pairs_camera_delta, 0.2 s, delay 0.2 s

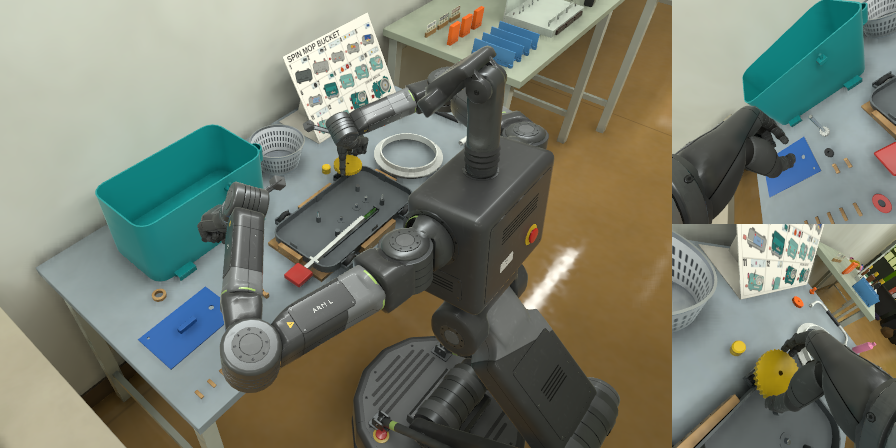R 35 -186 1690, 0 70 71, 32 -68 66, 75, tips 15 2 125, 24 92 125, 6 92 125, -10 42 56, -22 42 51. L -238 42 1262, 0 70 71, 76 46 -46, 8, tips 15 -31 124, 15 -64 126, 7 -44 74, -10 -40 66, -21 -39 59. Base. Camera 1848, 0 -71 -71

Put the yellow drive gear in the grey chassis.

R: position x=-13 y=+68 z=-79 rotation rx=+0.1 ry=+9.8 rz=+8.5 grip=-14 thumb thumb_x=+0 thumb_y=+19 thumb_z=+0 index index_x=-1 index_y=-10 index_z=+0 middle middle_x=+0 middle_y=-9 middle_z=-1 ring ring_x=-1 ring_y=+1 ring_z=-1 little little_x=+0 little_y=+1 little_z=-1 | L: position x=+0 y=+1 z=+0 grip=+1 thumb thumb_x=+0 thumb_y=+0 thumb_z=+0 index index_x=+0 index_y=+1 index_z=+0 middle middle_x=+0 middle_y=+0 middle_z=+0 ring ring_x=+0 ring_y=+0 ring_z=+0 little little_x=+0 little_y=+0 little_z=+0
